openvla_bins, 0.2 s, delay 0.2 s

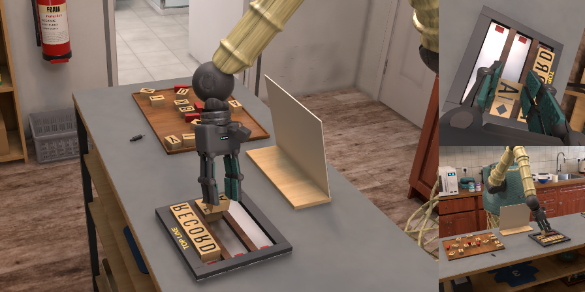R 5 99 1144, 8 99 10, -86 12 -49, 41. Base. Camera 752, 4 -86 -51

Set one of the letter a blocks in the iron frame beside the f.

128 128 128 128 128 128 70 128 128 128
